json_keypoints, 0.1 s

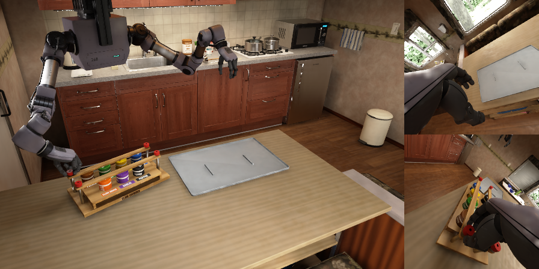R 540 -401 967, 2 2 -100, 10 99 2, 21, tips 15 29 125, 22 67 126, 5 63 125, -11 40 66, -27 38 59. L 539 459 1214, 0 1 -100, -100 -1 0, 66, tips 15 -6 125, 24 -88 125, 5 -87 126, -11 -40 66, -27 -38 59. Base. Camera 1632 -601 1673, -68 56 -48, 63 78 1
{"right": {"points": [537.5, -402.6, 1087.3, 538.0, -421.1, 966.9, 542.1, -380.3, 967.7], "thumb": [15.2, 29.0, 124.6], "index": [22.2, 66.5, 125.8], "middle": [5.0, 63.4, 125.1], "ring": [-11.3, 40.0, 66.1], "little": [-27.1, 37.7, 59.2]}, "left": {"points": [539.0, 458.6, 1334.2, 495.9, 458.8, 1214.2, 582.3, 459.7, 1214.3], "thumb": [15.3, -6.1, 124.6], "index": [24.2, -87.5, 125.4], "middle": [5.0, -87.4, 125.7], "ring": [-11.3, -39.9, 65.8], "little": [-27.1, -37.7, 59.0]}, "base": [0.0, 0.0, 0.000]}

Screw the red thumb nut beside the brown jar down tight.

{"right": {"points": [537.8, -402.0, 1087.5, 538.1, -413.0, 967.4, 540.4, -388.2, 967.7], "thumb": [15.1, 30.3, 123.6], "index": [22.2, 63.6, 124.8], "middle": [5.0, 62.3, 125.1], "ring": [-11.5, 39.9, 65.3], "little": [-27.1, 37.8, 59.2]}, "left": {"points": [538.9, 458.7, 1334.0, 495.6, 458.8, 1214.0, 582.1, 459.6, 1214.1], "thumb": [15.3, -5.9, 124.4], "index": [24.5, -88.1, 125.4], "middle": [5.0, -87.5, 124.9], "ring": [-11.6, -40.0, 65.0], "little": [-27.1, -37.8, 59.1]}, "base": [0.0, 0.1, 0.000]}
